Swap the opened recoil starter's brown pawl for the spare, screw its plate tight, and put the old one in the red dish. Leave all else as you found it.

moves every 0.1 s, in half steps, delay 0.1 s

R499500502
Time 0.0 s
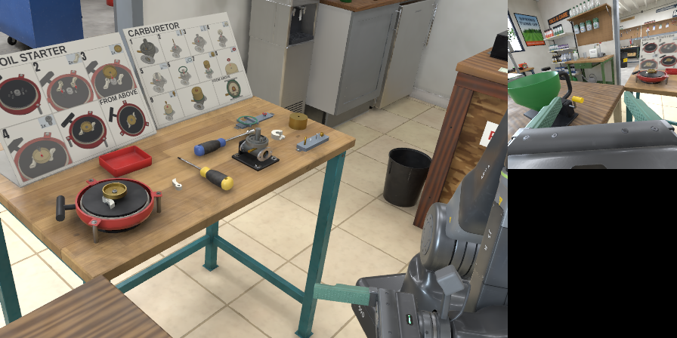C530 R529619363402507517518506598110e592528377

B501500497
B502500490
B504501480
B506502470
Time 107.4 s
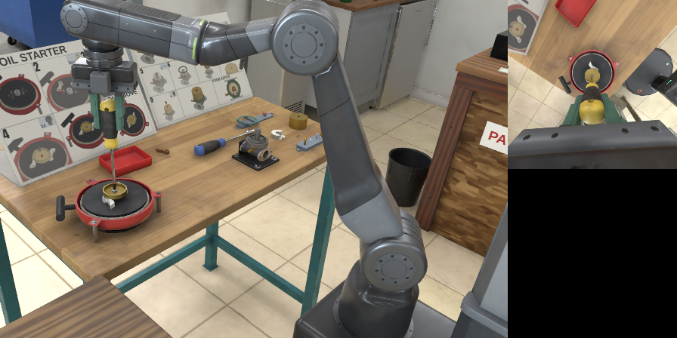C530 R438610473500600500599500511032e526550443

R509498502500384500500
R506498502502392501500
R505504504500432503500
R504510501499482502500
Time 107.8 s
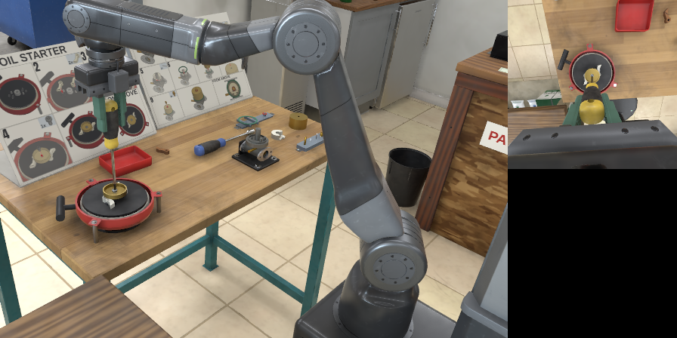C530 R439611473500600500559500581032e527549443

R501508498500544500500
R501506496498590499500
R498506496498612499500
R498506496498618499500
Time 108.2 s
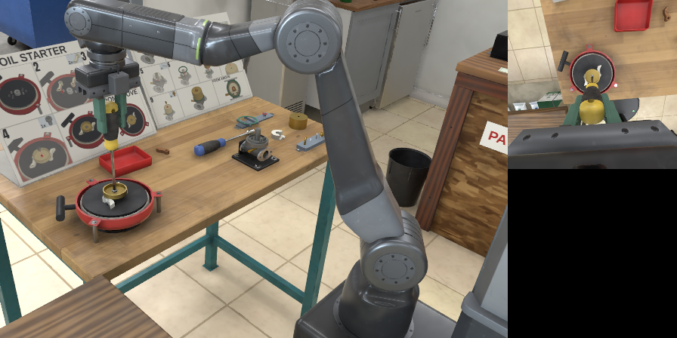C530 R439611473499600500575500566032e527549443

R497506498498618499500
R497506498498618499500
R497506500498618499500
R497506500498618499500
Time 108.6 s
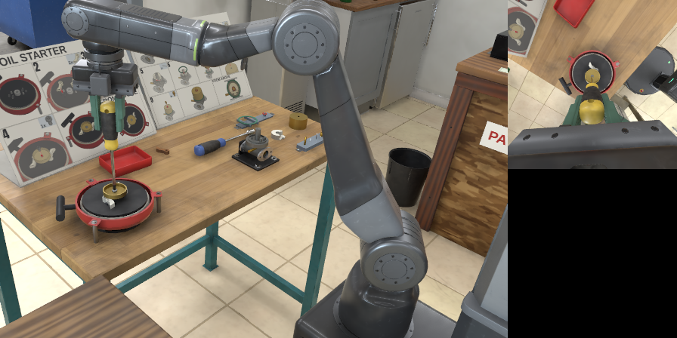C530 R438611473499600500599501487032e526550443

R499506502497618500500
R499506502497618500500
R500506503497618500500
R499506504498618499500
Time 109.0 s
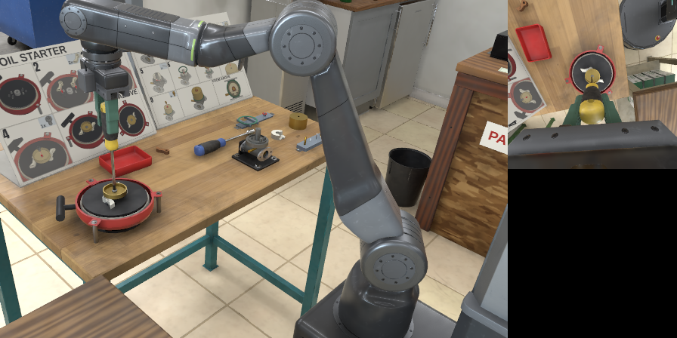C530 R437611474499600500555501416032e525550443

R500506503498618499500
R502506504500618500500
R505506504499616502500
R505506504499618502500
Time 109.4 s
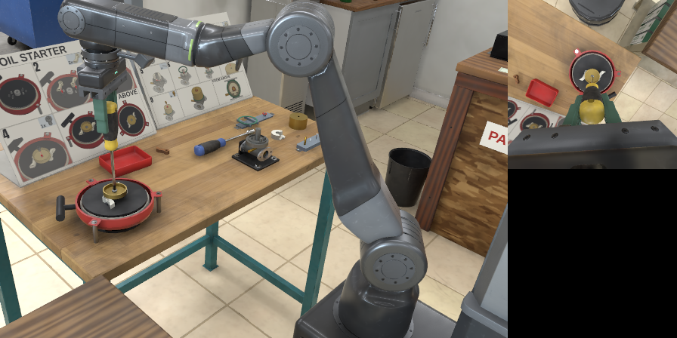C530 R437611474500600501473501404032e525551444

R505506504497618500500
R505506504497618500500
R506506502499618502500
R507506501500618500500
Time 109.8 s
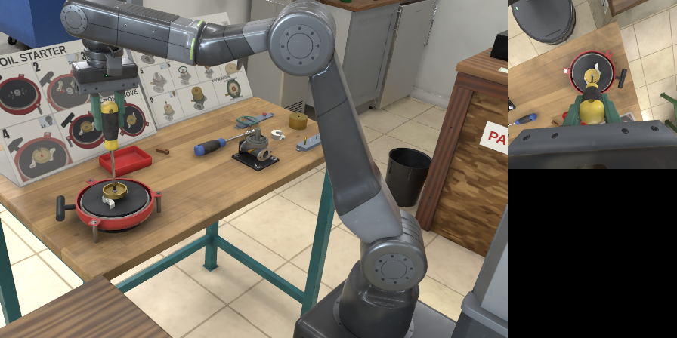C530 R438611475500600500410500457032e525551444

R507506501500618500500
R506506499500610500500
R506506499500570500500
R503506500500528500500
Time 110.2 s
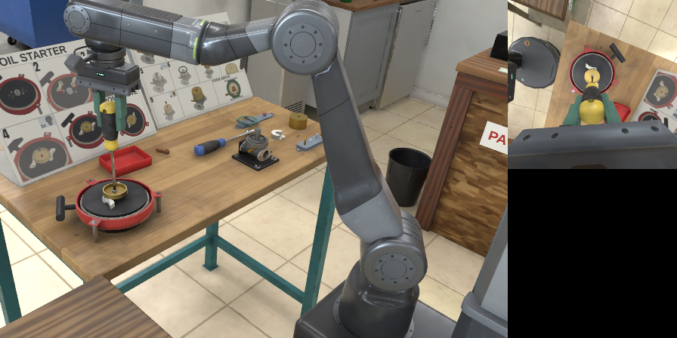C530 R439611475500600500408500538032e526550444

hold
hold
R503498500
R503494500500492500500
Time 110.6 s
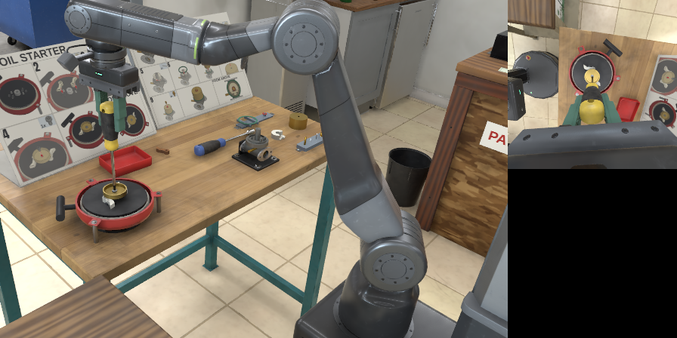C530 R439611475500600500413500549032e526550444

R500492500500454500500
R497492500500410500500
R497496500500388500500
R498498499500386500500
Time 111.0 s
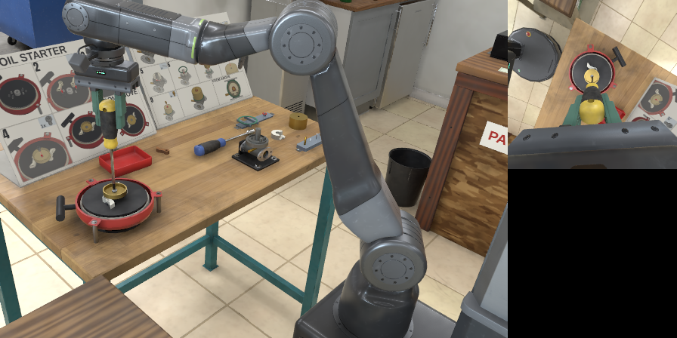C530 R438611476500600500400500507032e526550444

R500498497500386500500
R500498497500384500500
R500498497502384501500
R498498496502384501500
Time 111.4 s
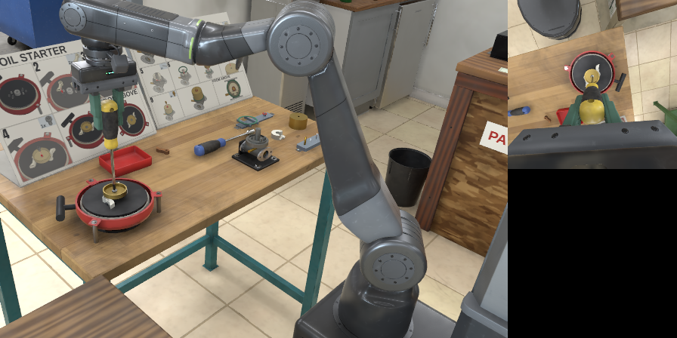C530 R437611475500600500429500429032e525551444

R501498496500384500500
R502498494500384500500
R504498495500386500500
R505496494500386500500
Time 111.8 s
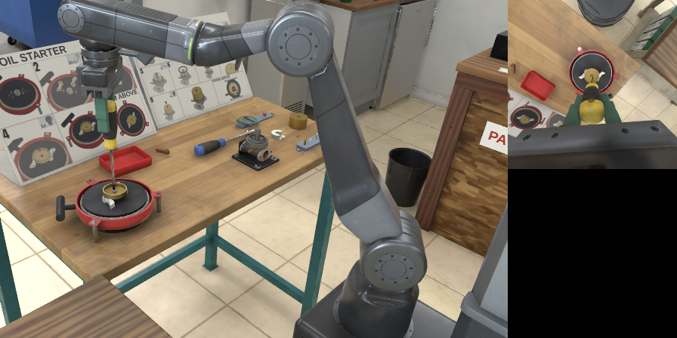C530 R437611474500600500508500400032e525551444

R507498495500384500500
R507498495502384501500
R507498498502384501500
R507498498500384500500
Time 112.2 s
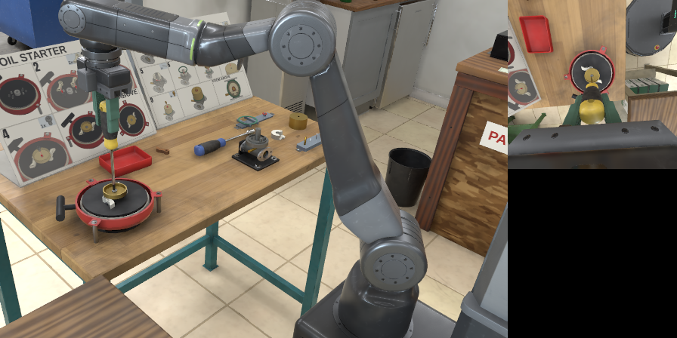C530 R437611473500600500580500440032e525550443

R508498499500384500500
R510498500500384500500
R510496500500384500500
R509496502500384500500
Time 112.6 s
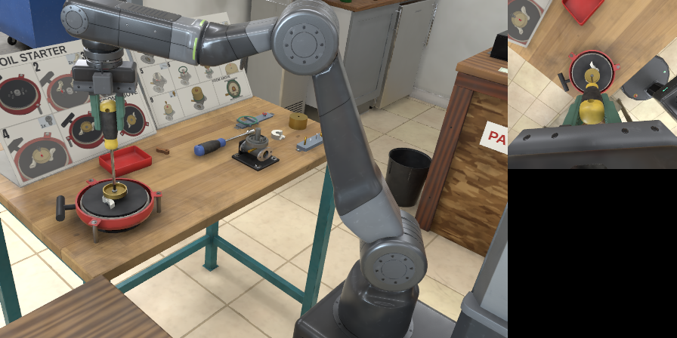C530 R439611473500600500598500522032e526550443

R507498503500386500500
R507500503500394500500
R506504502499432502500
R504510501499482502500
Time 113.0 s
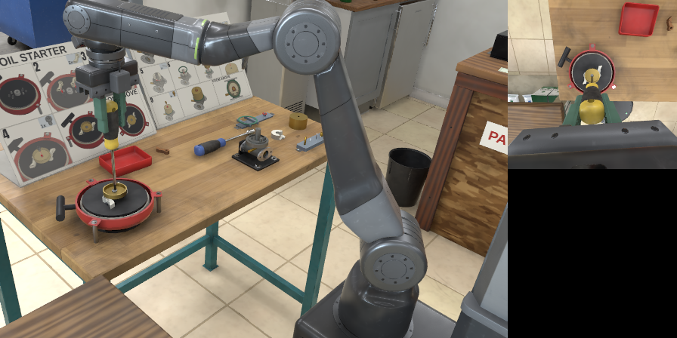C530 R440611473500600500553500585032e527549443

R502510497500542500500
R499506494498590499500
R498506496498612499500
R498506496498618499500
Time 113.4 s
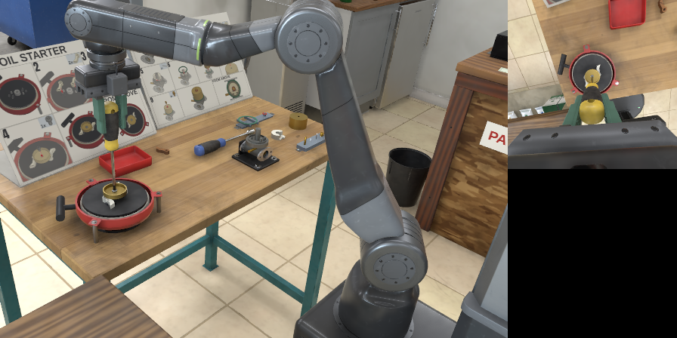C530 R439612473499600501581500558032e527549443

R497506498498618499500
R497506498498618499500
R497506500497618500500
R497506500497618500500
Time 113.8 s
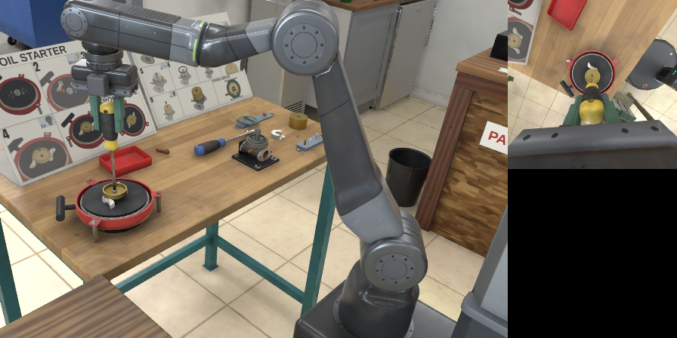C530 R438612473500600501597501477032e526550443

R498506503497618500500
R498506503498618499500
R498506503498618499500
R500506503499618502500
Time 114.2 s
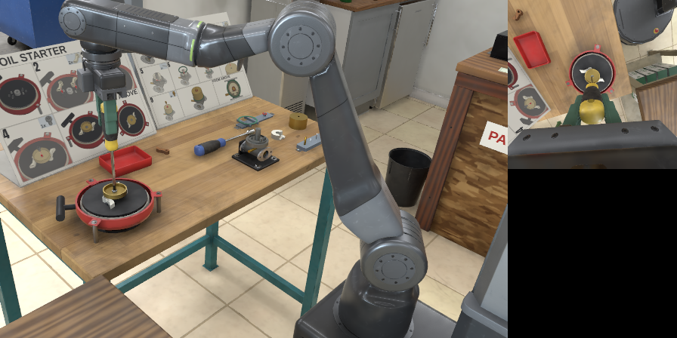C530 R437612474500600500546500411032e525550443

R502506504499618502500
R503506505499618502500
R503506505497618500500
R503506505498618499500
